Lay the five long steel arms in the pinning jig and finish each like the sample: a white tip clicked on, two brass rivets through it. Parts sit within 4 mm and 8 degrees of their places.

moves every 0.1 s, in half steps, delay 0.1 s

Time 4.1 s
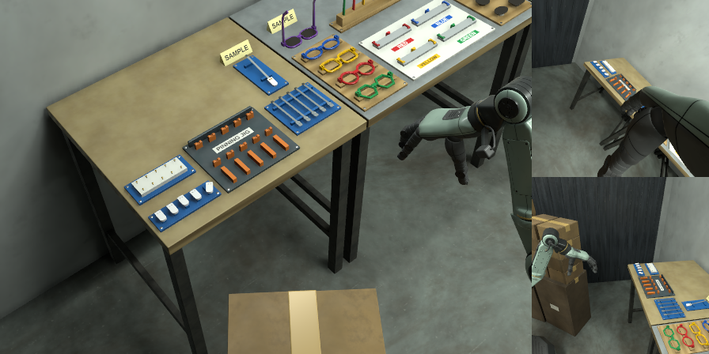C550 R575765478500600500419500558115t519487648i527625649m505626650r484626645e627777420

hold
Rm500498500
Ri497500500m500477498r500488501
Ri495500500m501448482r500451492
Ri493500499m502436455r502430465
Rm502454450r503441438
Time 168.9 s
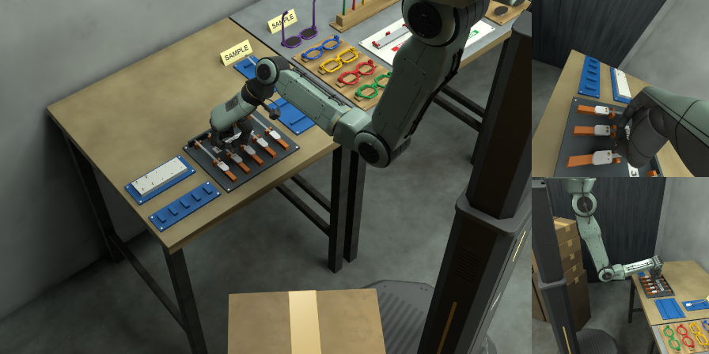C550 R463825554499600501401499485000t522547628i526563630m508554578r487551569e552772503

R544508513
R520506507
hold
hold
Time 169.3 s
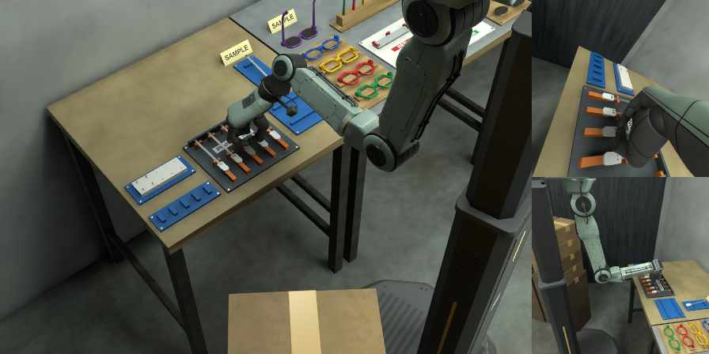C550 R471826557500600500401500485000t522547628i526563630m508554578r487551569e556773501

R500506500
R500512500
R500514500
R500512500
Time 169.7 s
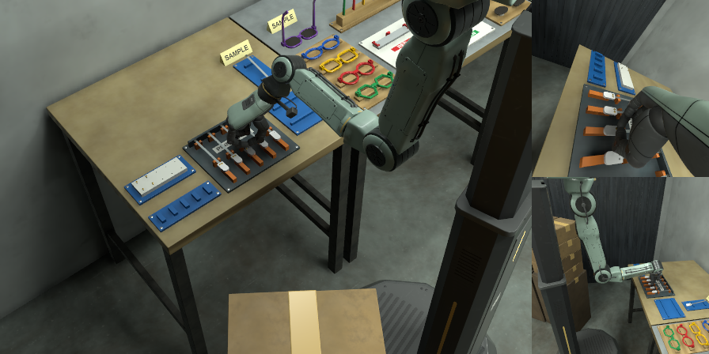C550 R471828557500600500401500485000t522547628i526563630m508554578r487551569e556773501

hold
hold
hold
Rt500502499i500499499
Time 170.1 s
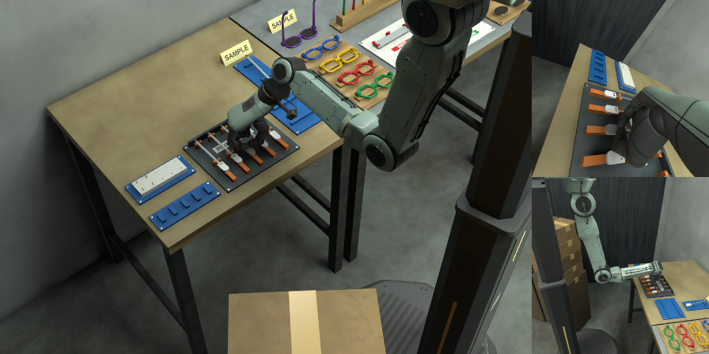C550 R471829556500600500401500485000t522547628i526563630m508554578r487551569e556773501

Rt500499500i500499500
Ri500501500
hold
Rt500499500i500502500m500500501r500500501
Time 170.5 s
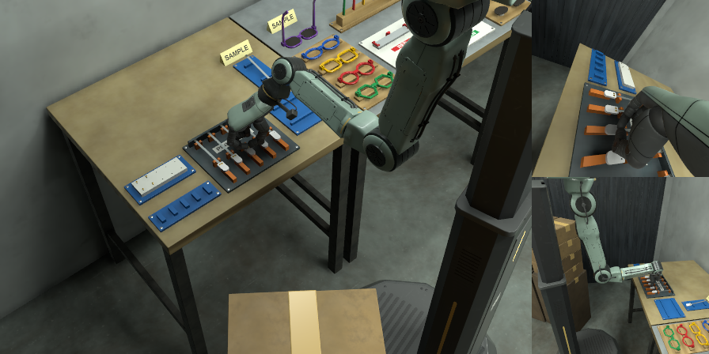C550 R471829557500600500401500485000t522546629i525563631m508554578r487551569e556773501

Rt500495500i499506500m500499506r500499505
Rt500493500i499508500m500500507r500499507
Rt500495500m500500507r500499507
Rt500499500m500499506r500499505
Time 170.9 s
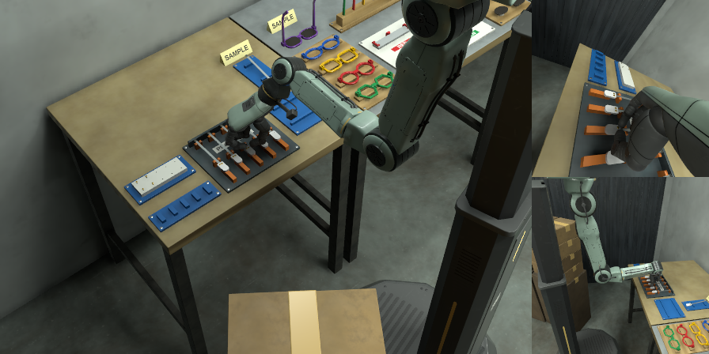C550 R471829557500600500401500485002t522541629i525570631m508553584r487549575e556773501

Rr500499503
R500494500m500499503r500499502
R498484500
R484482493
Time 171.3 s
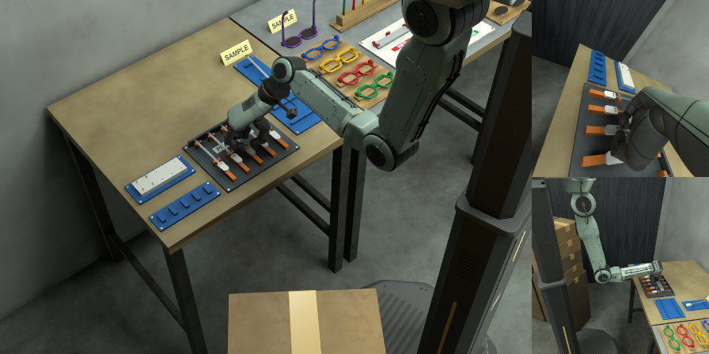C550 R471828557500600500401500485002t522541629i524572631m508552589r487548579e556773501

R461490483
R437498470
R417500461
R407498457
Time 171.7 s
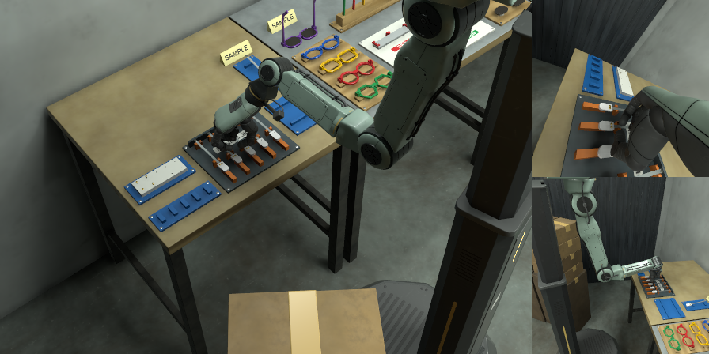C550 R461826552501600500401501485002t522541629i524572631m508552589r487548579e553772502

R403498455
R403500455
R403500455
R403500455
